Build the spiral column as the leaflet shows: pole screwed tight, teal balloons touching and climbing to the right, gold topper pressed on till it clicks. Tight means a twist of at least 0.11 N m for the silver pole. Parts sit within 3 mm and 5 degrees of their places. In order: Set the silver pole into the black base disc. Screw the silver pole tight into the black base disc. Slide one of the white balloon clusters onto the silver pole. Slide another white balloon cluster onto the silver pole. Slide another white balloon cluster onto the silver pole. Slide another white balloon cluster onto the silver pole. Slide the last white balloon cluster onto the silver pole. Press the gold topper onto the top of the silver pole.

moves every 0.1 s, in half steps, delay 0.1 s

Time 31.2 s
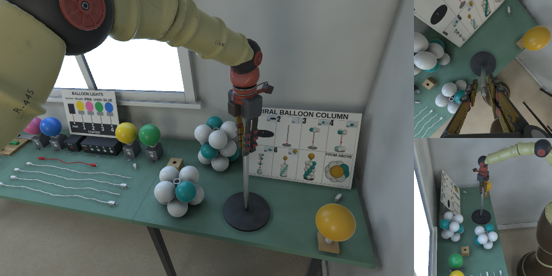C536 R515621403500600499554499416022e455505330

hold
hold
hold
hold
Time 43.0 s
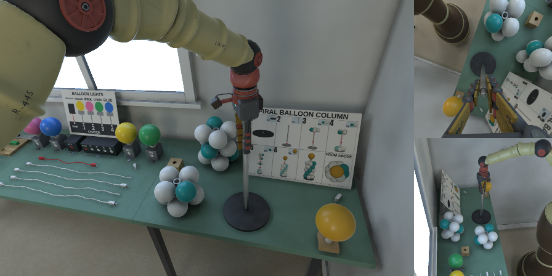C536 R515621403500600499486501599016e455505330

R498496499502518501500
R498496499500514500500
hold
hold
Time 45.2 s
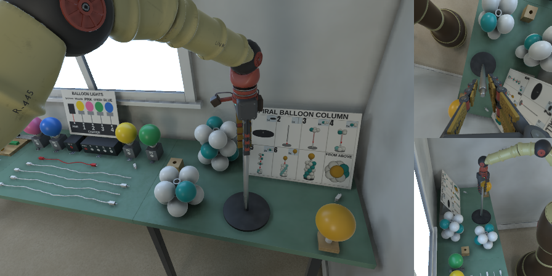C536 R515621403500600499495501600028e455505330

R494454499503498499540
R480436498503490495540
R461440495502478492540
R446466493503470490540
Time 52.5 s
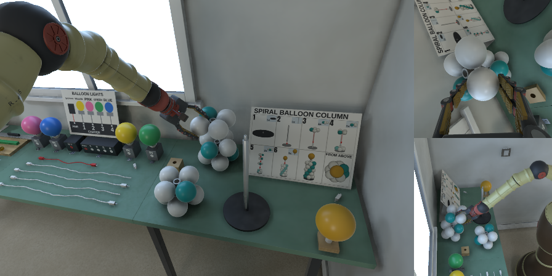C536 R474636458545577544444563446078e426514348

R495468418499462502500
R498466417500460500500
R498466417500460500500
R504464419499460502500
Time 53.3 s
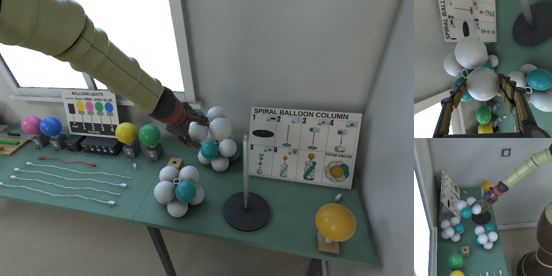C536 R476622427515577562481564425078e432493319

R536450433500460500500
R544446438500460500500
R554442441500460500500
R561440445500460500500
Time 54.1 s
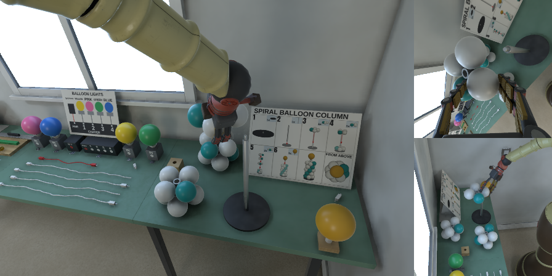C536 R497600405481577561523564427078e446485306

R566454448500462500500
R563460454498464499500
R558466458498468499500
R547474465498474499500
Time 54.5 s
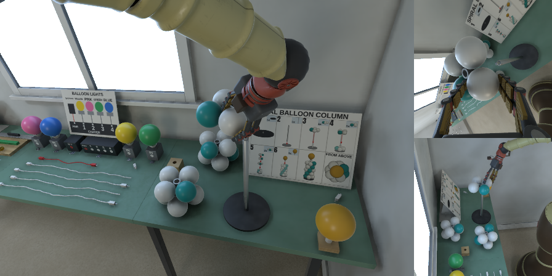C536 R509592395467577554540563434078e455489305

R535480472500478500500
R523486481501484498500
R514492488501490498500
R507496492500494500500
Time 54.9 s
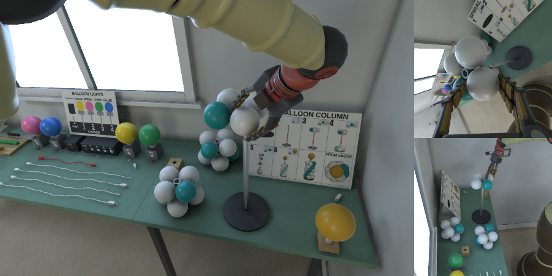C536 R515590391461578550548563439078e461491306

R503496495500496500500
hold
hold
hold
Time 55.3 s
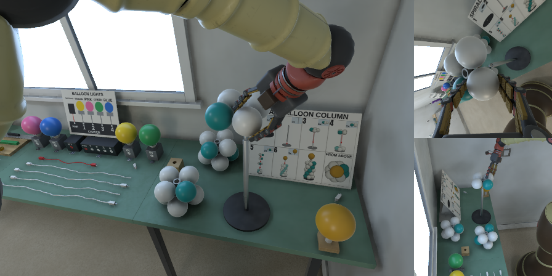C536 R516590390460578549549563440078e462492306

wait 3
R496498500
hold
R496496500
hold
hold
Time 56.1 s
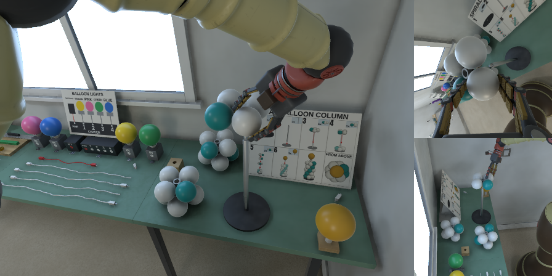C536 R515590391460578549549563440078e462492306

hold
R509508493
R517522487
R524542484
R520554486
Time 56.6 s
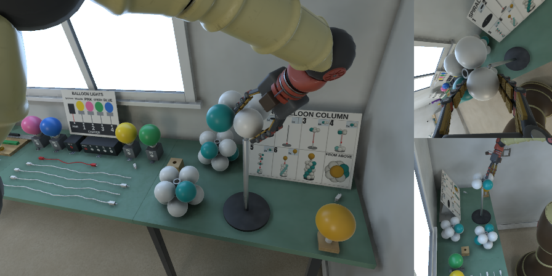C536 R518593389460578549549563440078e465494306

R510558492
R502552497
R497538498
R497528498
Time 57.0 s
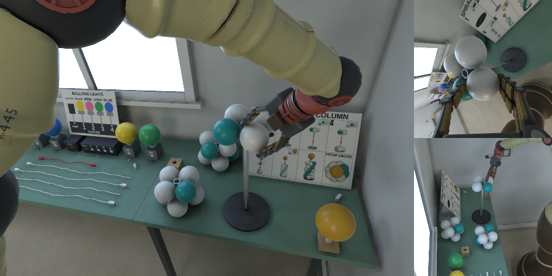C536 R520604388459577549549564440078e469498308

R497522498
R497522498
R498520499
R498518499
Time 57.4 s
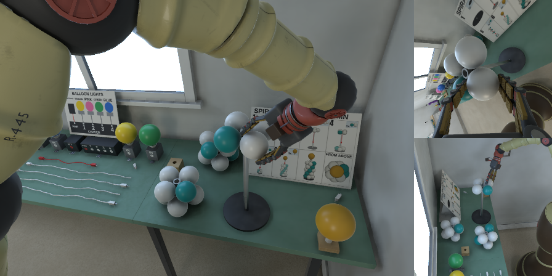C536 R520610388460577549549563440078e471500309

R497510501
hold
R497496498
hold
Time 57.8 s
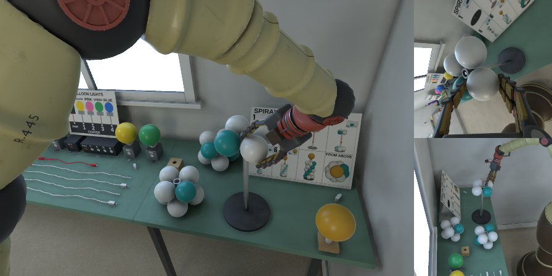C536 R520612388460577549549563440078e472500310

hold
R497516501
R497538501
R497566501
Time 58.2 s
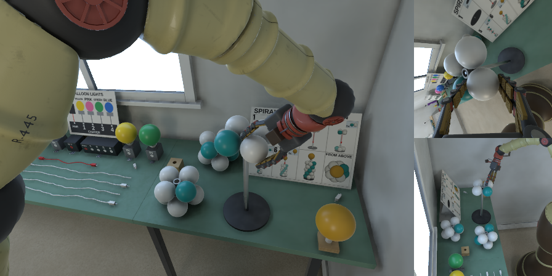C536 R520614388460578549549563440078e473502310

R498580499
R498592496
R498594496
R497596498
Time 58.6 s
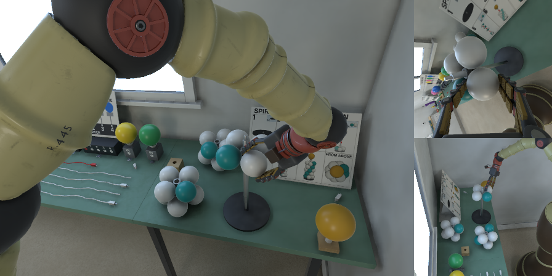C536 R520631388459577549549564440078e480510314

R497596498
R497596498
R498596499
R498596499
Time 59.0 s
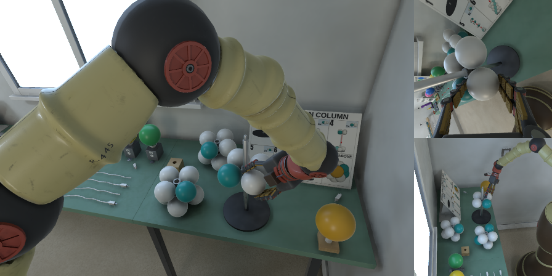C536 R520651388459577549549564440078e487522319

R497596498
R497596498
R497594498
R498582499
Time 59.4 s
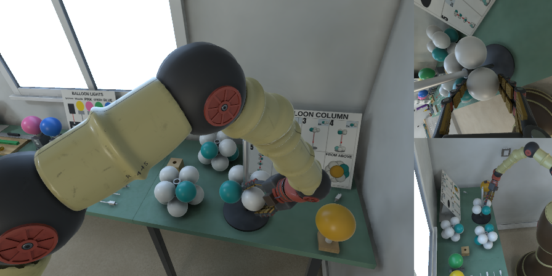C536 R520672388459577549549564440078e494536322

R498570499
R497550498
R496536500
R497524501
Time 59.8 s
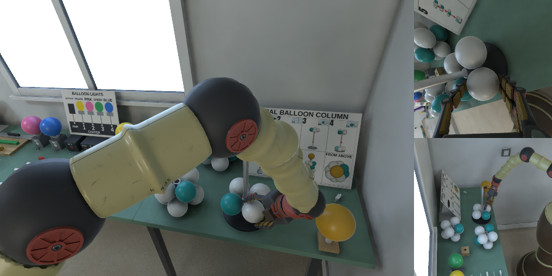C536 R520685388459577549549564440078e497545324

R498520499
R498512499
hold
hold
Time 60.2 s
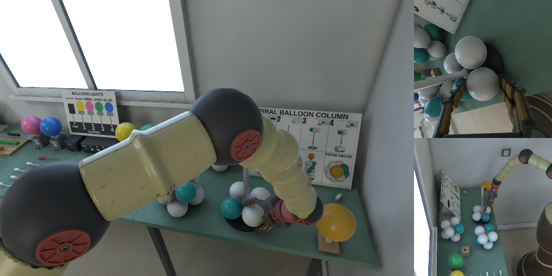C536 R520689388459577549549564440078e498547325

R497498501500500500514
R497498501500500500511
hold
hold
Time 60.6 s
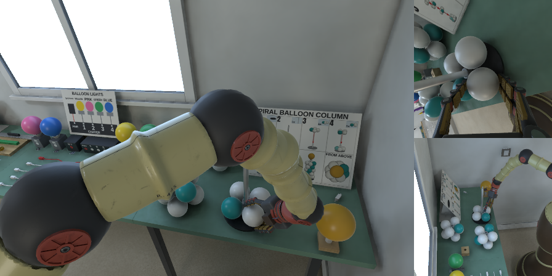C536 R520689388459577549549564440078e498547325

hold
hold
hold
hold
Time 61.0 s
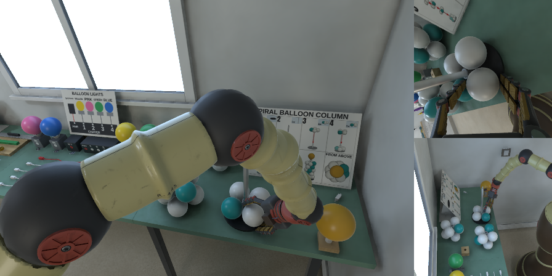C536 R520689388459577549549564440089e498547325

R498492496
R504480489
R510462480498502499500
R502436473498504499500
R485418470497508498500
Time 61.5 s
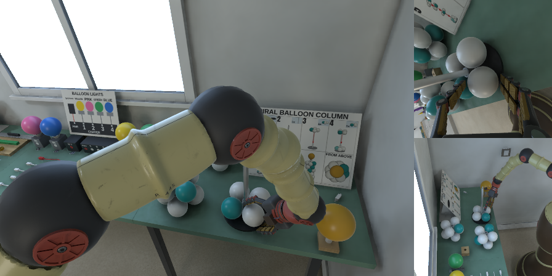C536 R522685385460578549548563439089e497541322

R460410476495512497500
R437412485492516498500
R418420497492518498500
R410426507492520498500
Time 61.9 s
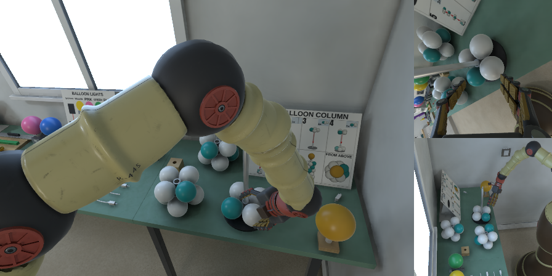C536 R513668381467580550543560433089e485521318

R405434515491520499500
R406438525493522500500
R406444537495522501500
R409450548496524500500
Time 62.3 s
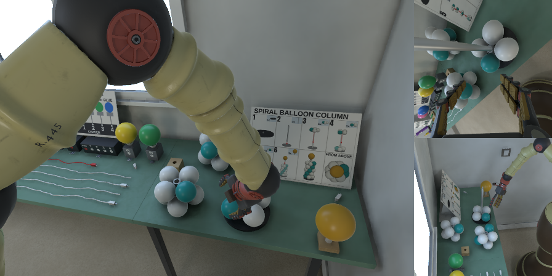C536 R495655385476583550533555424089e466505318

R417460565497526501500
R426470577499528502500
R440480590502528504500
R453486598503526502500
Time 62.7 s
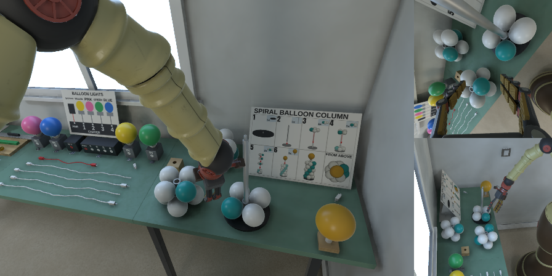C536 R479648398486584552518554418089e452500323

R471492604503526502500
R487496608503526502500
R504502610503526502500
R516506610503524502500
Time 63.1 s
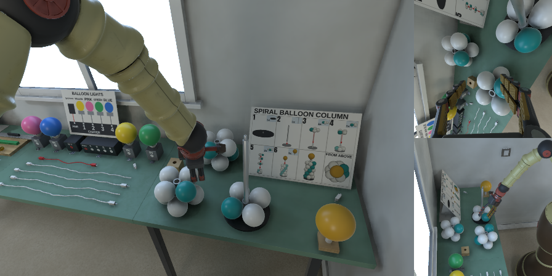C536 R473648420494584555502555416089e446503334

R524508608503524502500
R527512602503522502500
R525520594503522502500
R524526584503520499500
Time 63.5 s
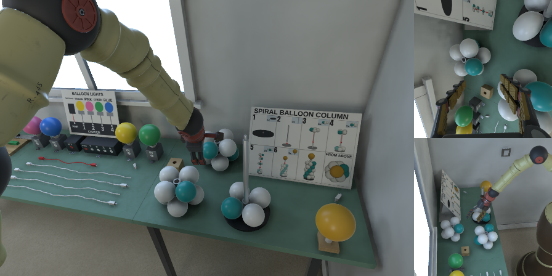C536 R477651442502583555487555418089e446511347

R517526561503516499500
R513522536503512499500
R506512513
R504502500
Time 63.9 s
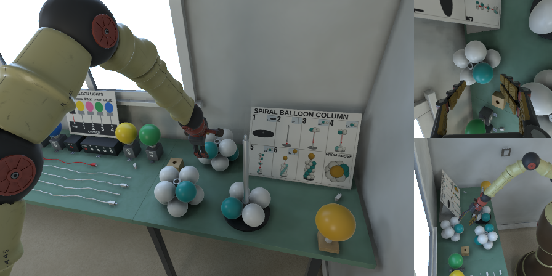C536 R480657454507583555478555420089e446518354

hold
hold
hold
hold
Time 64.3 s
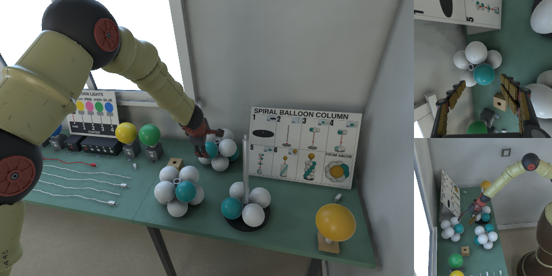C536 R480657454508583556479556420089e446518354

hold
R500498493
R501498491
hold
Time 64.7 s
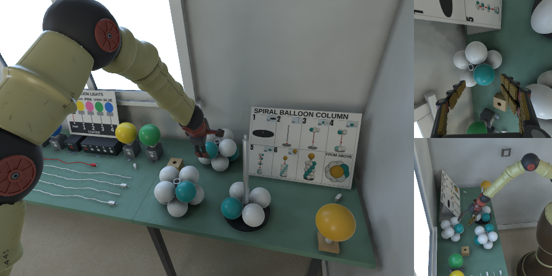C536 R480657454508583556479556420089e447518353

hold
hold
R499512502
R498526511500502500500
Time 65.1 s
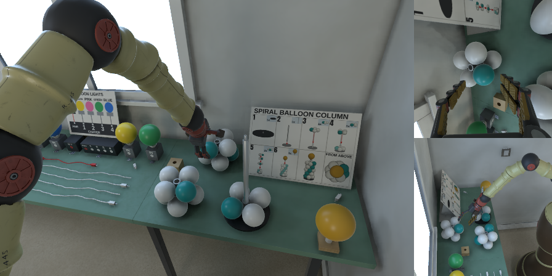C536 R481658454508583556479556420089e447519354

R499542521
R501546529
R502548527
R503542523
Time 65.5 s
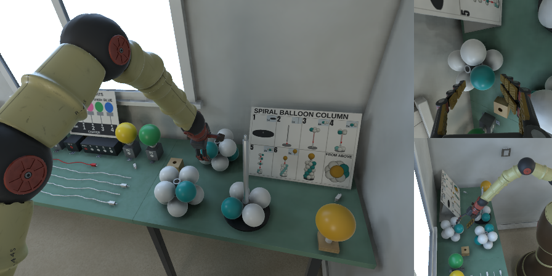C536 R481668460508583555478555420089e448528360

R503530518
R502522513
R503516511
R500516507
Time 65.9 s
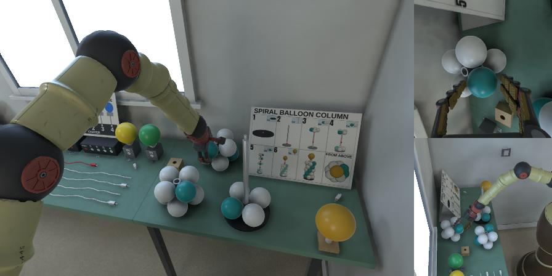C536 R481673464508583555478556420089e449534363

R500510504
hold
R499496495
hold
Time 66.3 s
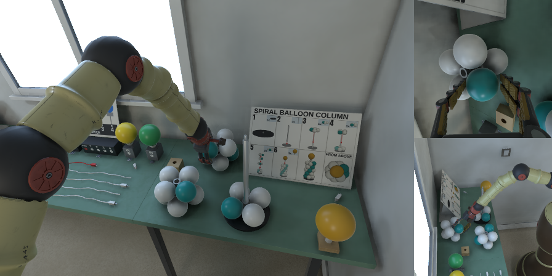C536 R482675465508583555478556420089e449536364

hold
hold
hold
hold
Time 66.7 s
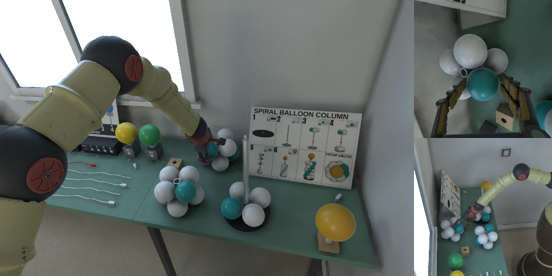C536 R482675465508583555478556420089e449536364

hold
hold
hold
R497498493500500500482
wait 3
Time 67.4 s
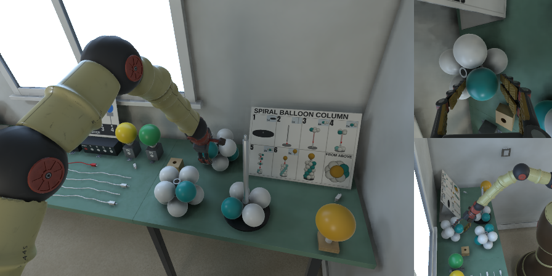C536 R481675465508583555478556420087e449536364

hold
hold
hold
R500498493500500500492
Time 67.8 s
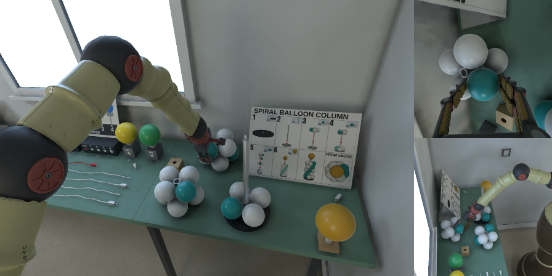C536 R481675465508583555478556420078e449536364

R500488493
R499470490
R500442484
R503420472
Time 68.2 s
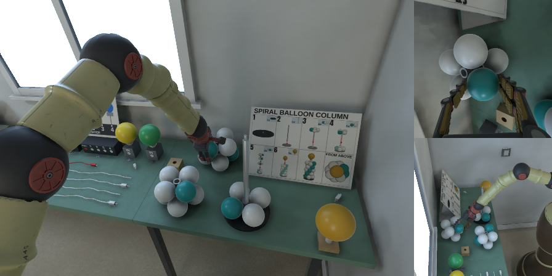C536 R482671465508583555478556420078e448531363

R507408457502498501500
R509406445502496501500
R512406437500494500500
R512408433
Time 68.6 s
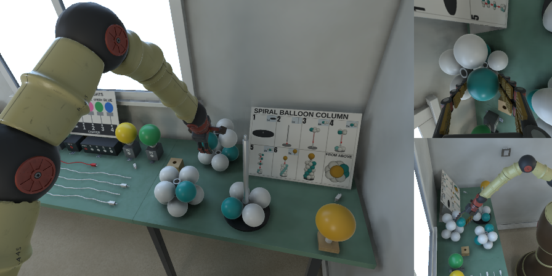C536 R483653457508582556479557420078e448515352

R513410431500496500500
R515412428500494500500
R516412426500494500500
R518412422499494502500
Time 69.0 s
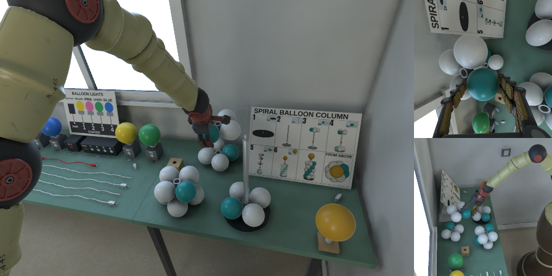C536 R486635444506582557482557420078e446501338

R517412424499494502500
R517412424500494500500
R518414422500494500500
R518412422500494500500
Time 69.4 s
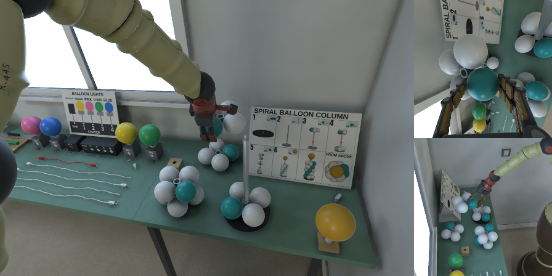C536 R490618430504582557485557419078e443489322

R521412422497494501500
R523414423497494501500
R530422422497492501500
R538432425497492501500
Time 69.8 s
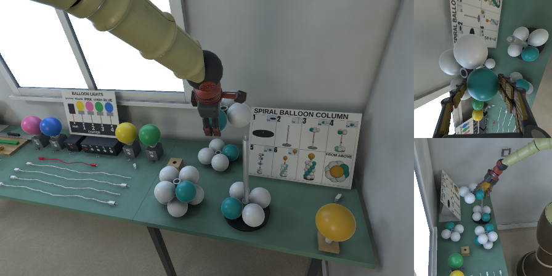C536 R494601415501582557488557419078e438482307

R541446427497490501500
R542460430498490499500
R535474437498492499500
R529482447500494500500
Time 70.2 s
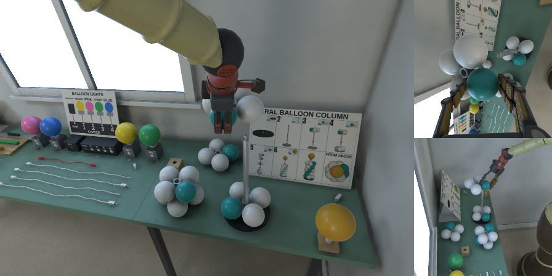C536 R502591401498583556494556417078e438479299

R518490462500494500500
R511494474
R508498484
R504498489
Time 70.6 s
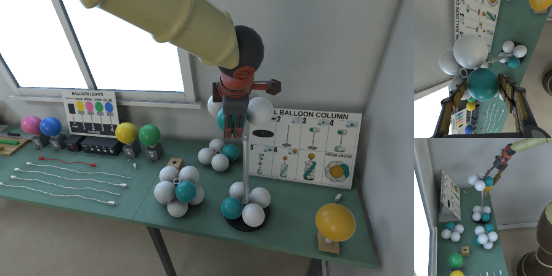C536 R506590394496583556496556417078e438479297

hold
hold
hold
R499496497500498500500
hold
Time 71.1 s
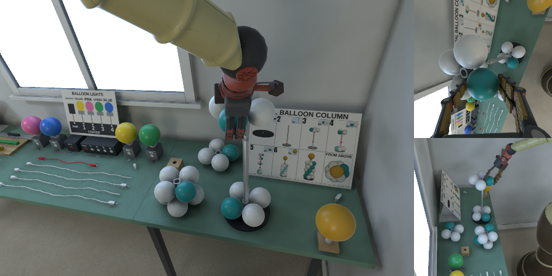C536 R506590393496583556497556417078e439479297

R499496497500500500500
hold
hold
hold
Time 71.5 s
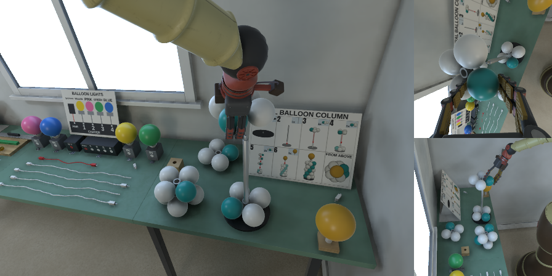C536 R506590393495583556497556417078e439479297

hold
hold
R500496500
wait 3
R505508487
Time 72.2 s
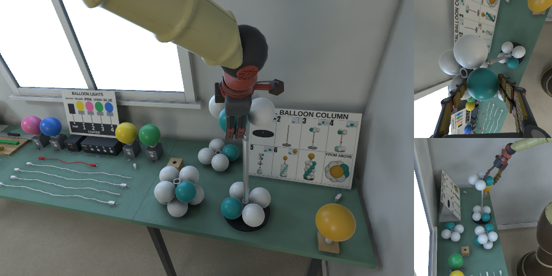C536 R506590394495583556497556417078e439479297

R510522476498498499500
R512542472
R512552477497500501500
R506558485
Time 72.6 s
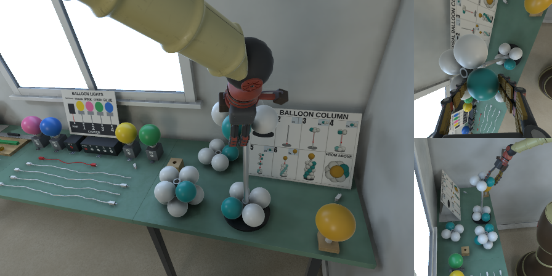C536 R508597389495583555497555416078e443480299

R502550492
R499540495
R498528496
R499520497
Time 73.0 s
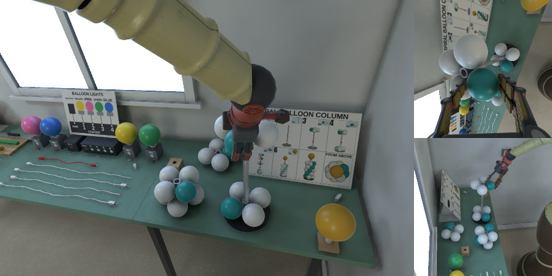C536 R509607389495584555497554416078e447483301

R498520499
R498522499
R498520499
R499510497
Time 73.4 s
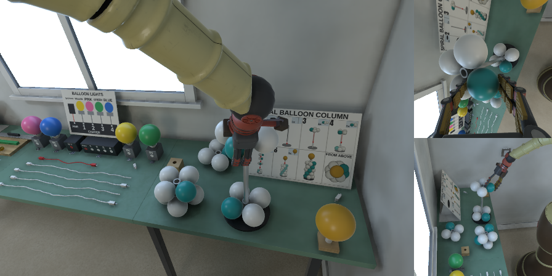C536 R509611389495584555497554416078e449484303

hold
R498496496
hold
hold
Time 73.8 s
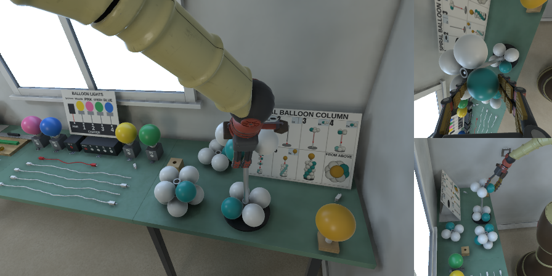C536 R509612389495584555497555416078e449484303

R498516499
R499540497
R499570497
R501586498
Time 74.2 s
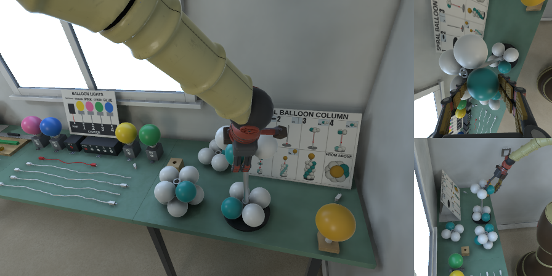C536 R509619389495584555497554416078e453487306

R499598497
R499600497
R498600496
R498602496
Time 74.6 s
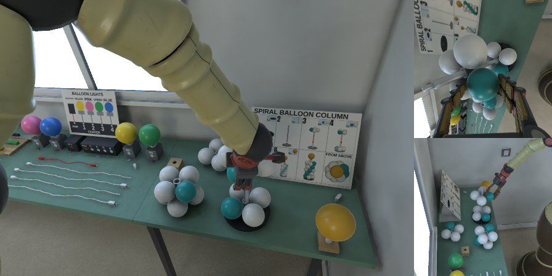C536 R509640389494584555497555416078e464496314

R499600497
R499600497e558568544
R499590497e553566541
R497580498e544562536
